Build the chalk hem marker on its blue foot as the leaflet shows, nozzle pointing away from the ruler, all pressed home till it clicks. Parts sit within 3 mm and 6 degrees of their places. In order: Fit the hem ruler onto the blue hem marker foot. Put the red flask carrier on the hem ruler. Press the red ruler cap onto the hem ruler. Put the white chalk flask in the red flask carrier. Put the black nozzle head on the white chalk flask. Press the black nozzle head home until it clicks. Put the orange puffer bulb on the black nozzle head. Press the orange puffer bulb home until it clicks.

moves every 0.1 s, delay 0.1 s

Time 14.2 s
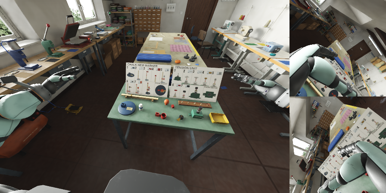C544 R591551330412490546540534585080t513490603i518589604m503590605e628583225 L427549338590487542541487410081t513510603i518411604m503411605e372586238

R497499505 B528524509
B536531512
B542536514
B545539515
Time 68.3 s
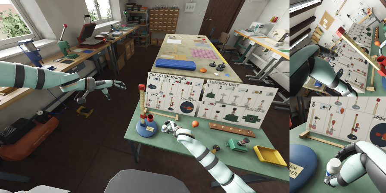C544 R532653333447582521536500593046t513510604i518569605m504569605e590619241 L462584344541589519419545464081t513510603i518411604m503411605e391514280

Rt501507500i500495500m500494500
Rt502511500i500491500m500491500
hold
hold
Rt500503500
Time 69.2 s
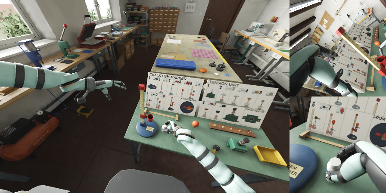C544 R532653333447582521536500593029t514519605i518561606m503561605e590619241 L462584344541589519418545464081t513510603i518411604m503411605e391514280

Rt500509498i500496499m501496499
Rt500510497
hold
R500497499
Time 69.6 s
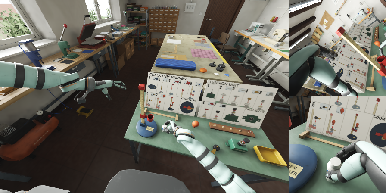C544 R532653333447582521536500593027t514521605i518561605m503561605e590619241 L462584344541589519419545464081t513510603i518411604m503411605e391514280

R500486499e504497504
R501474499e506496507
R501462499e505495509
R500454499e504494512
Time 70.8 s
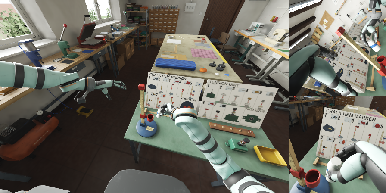C544 R518611335445581523539500592027t514521604i518561605m503561605e581615261 L462583344541589518418545464081t513510603i518411604m503411605e391513279

R478505504
R488507501
R496504500
hold
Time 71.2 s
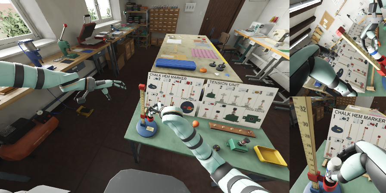C544 R508612337446581523539500592027t514521604i518561605m503561605e573615264 L462583344541589518419545464081t513510603i518411604m503411605e391513279

hold
hold
R500501497500500498500
R501504496501500496500
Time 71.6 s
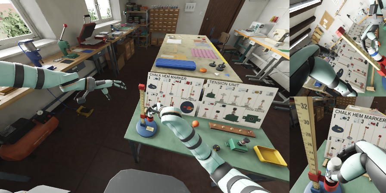C544 R507613338445581523539500592027t514521604i518561605m503561605e573615264 L462583344541589518419545464081t513510603i518411604m503411605e391513279

R501506497501500497500
R501507498
R501508499
R501508499e504499499
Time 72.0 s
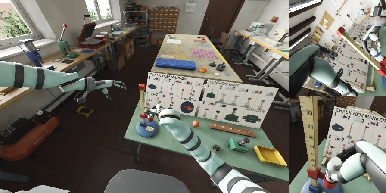C544 R508616337449583524539498592027t514521604i518561605m503561605e573616263 L462583344541589519419545464081t513510603i518411604m503411605e391513279

R500508499e504499500
R500507499e502500499
R501507499e502500498
R501506499
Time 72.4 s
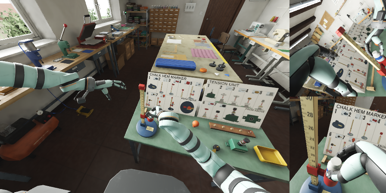C544 R507620337449583524539498592027t514521604i518561605m503561605e574616262 L462583344541589518419545464081t513510603i518411604m503411605e391513279

R501503499
hold
hold
R501499499t499500500i500499500m500499500
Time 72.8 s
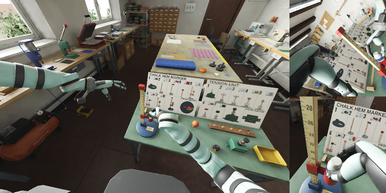C544 R507622337449582524539498592027t514521604i518561605m504561605e575616262 L462584344541589519419545464081t513510603i518411604m503411605e391514280

hold
Rt500499500i500501500m500501500
Ri500501500m500501500
Rt500499500i500502500m500502500
Rt500498500i500503500m500503500
Rt500493500i500506500m500506500
Rt499491500i500506500m500506500
hold
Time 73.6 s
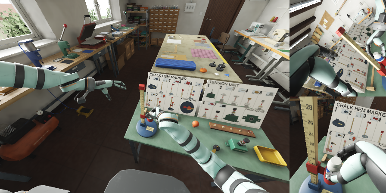C544 R507622337449583524539498592037t514516604i518566605m503566606e575616262 L462584344541589519419545464081t513510603i518411604m503411605e391514280

hold
R508492495t499498500
R517485491t499498500i499501500m500501500
R522482489t499499500
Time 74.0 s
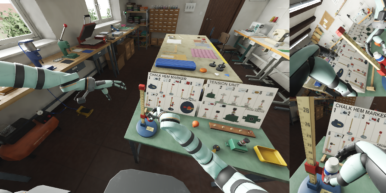C544 R510620336449582524539498592046t513510604i518569605m503569606e576616261 L462584344541589518419545464081t513510603i518411604m503411605e391514279

R525480488500501500500
R528481487500502500500e515499493
R531484486499504500500e516500490
R534490486499510500500e510503484
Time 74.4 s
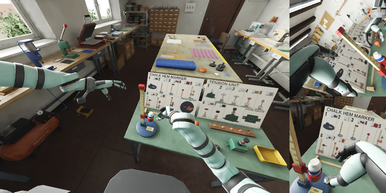C544 R521612331449582525541498591048t513509604i517570605m503570606e582616257 L462584344541589518419545464081t513510603i518411604m503411605e391513280

R536497487500515500500e505507479
R536503488500517499500e502508478
R534505488499518499500e500508478
R534506488499518500500e498507478
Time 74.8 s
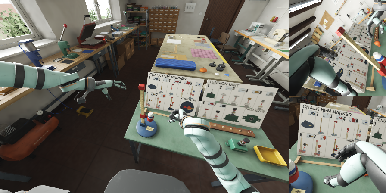C544 R537612326456583535560499580048t513509604i517570605m503570606e585619249 L462584344541589518419545464081t513510603i518411604m503411605e391514280

R534507488500518500500e498507477
R534509487500519499500e498507477
R534510485499519499500e498506477
R534511484499518500500e499505476
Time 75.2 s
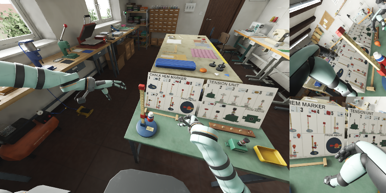C544 R552616321467583545579499561048t513509604i517570605m503570606e585622238 L462584344541589518419545464081t513510603i518411604m503411605e391514280

R534512484500518500500e499504476
R534513483500519500500e499502475
R534514482499519500500e498501475
R535515482499519499500e498501476
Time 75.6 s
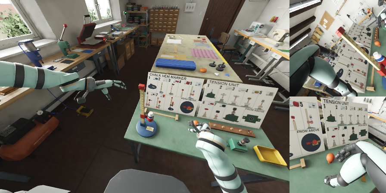C544 R567621314479583552593500537048t513509604i517570605m503570606e585623227 L462584344541589519419545464081t513510603i518411604m503411605e391514280

R534516481500518499500e498501477
R534517481500518500500e498500478
R534518481499519500500e497499480
R533520482499519500500e496499482
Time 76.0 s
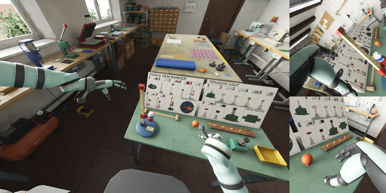C544 R583629307494583555599501511048t513509604i517570605m503570606e585623217 L462583344541589518418545464081t513510603i518411604m503411605e391514280

R533522482500518499500e494500483
R532524482500518499500e486503485
R530524483499517500500e483503488
R526521485499515500500e481503492
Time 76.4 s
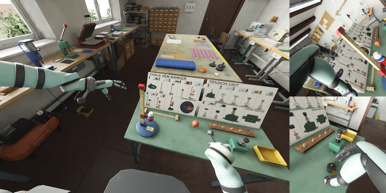C544 R597639299509584554599501483048t513509604i517570605m503570606e581623209 L462584344541589518418545464081t513510603i518411604m503411605e391514280

R521517487500512500500e484503495
R515513491500509499500
R510508494500506499500
R505503496500503500500
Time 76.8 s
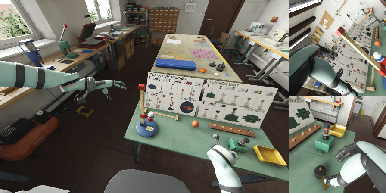C544 R606647295518584552595500468048t513509604i517570605m503570606e576624207 L462584344541589519418545464081t513510603i518411604m503411605e391514280

R502500498
hold
hold
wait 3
R499499500
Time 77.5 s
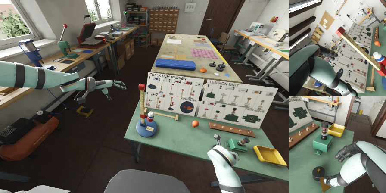C544 R607647294518584551594500466048t513509604i517570605m503570606e575625207 L462584344541589518418545464081t513510603i518411604m503411605e391514280

hold
R500499499
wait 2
R503504505
R505511511
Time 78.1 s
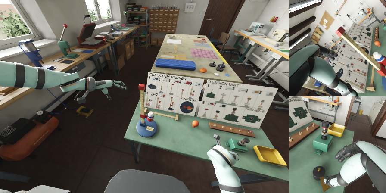C544 R607647294518584551594500466048t513509604i517570605m503570606e575625207 L462584344541589518418545464081t513510603i518411604m503411605e391514280

R506516515e499503514
R506518516e497503514
R504517511
R502514505
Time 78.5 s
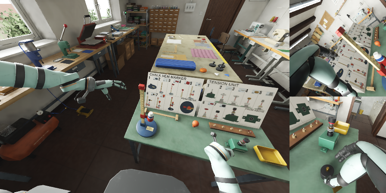C544 R609655301518584551594500466048t513509604i517570605m503570606e575626212 L462584344541589519418545464081t513510603i518411604m503411605e391514280

R502512502
R501509501
R500504500
hold
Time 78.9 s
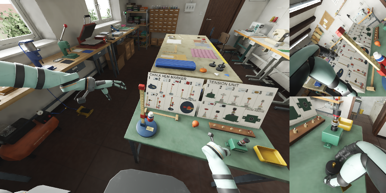C544 R610661303518584551594500466048t513509604i517570605m503570606e576626214 L462584344541589519418545464081t513510603i518411604m503411605e391514280

hold
Rt501510500i500490500m500499500
Rm500487499
hold
hold
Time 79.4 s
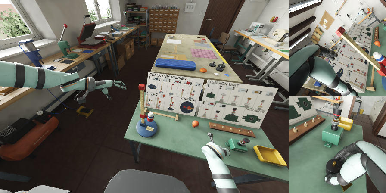C544 R610661303518584551594500466038t513515605i517563606m504568605e576626214 L462584344541589518418545464081t513510603i518411604m503411605e391514280

Rt501503500
Rt501505500i501498500
Ri501498499
Ri501497499m500498500
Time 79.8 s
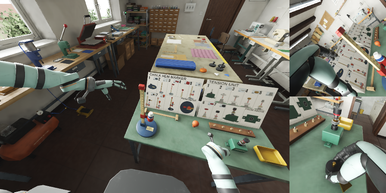C544 R610661303518584551594500466029t514517605i518560606m504559605e576626214 L462584344541589519418545464081t513510603i518411604m503411605e391514280

Rt499504500
Rt499504499
hold
hold
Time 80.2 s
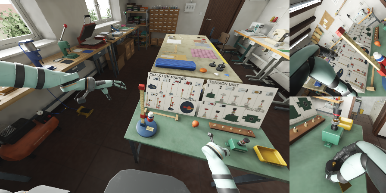C544 R610661303518584551594500466029t514518605i519560605m504559605e576626214 L462584344541589519418545464081t513510603i518411604m503411605e391514280

R501488499500497500500
R500475500500493500500
R496466501501489500500e513496492
R492462502501485500500e517494492
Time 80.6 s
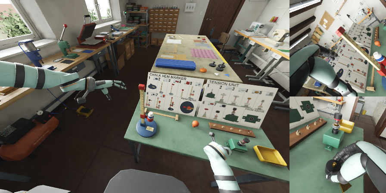C544 R610656303516584552596500471029t514518605i519560605m504559605e577625213 L462584344541589518418545464081t513510603i518411604m503411605e391514280

R485469504500483500500e515494493
R479478507500482500500
R476483508501482500500
R476485508501482501500
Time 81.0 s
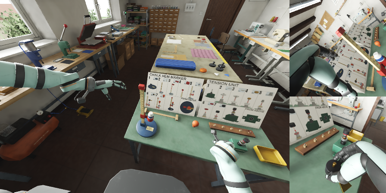C544 R603643306503584554600500495029t514518605i519560605m504559605e583623210 L462584344541589519418545464081t513510603i518411604m503411605e391514280

R475485509501482501500e516494501
R475485509501482500500e518493503
R475485508501481500500e517493504
R475485508500481501500e516493506
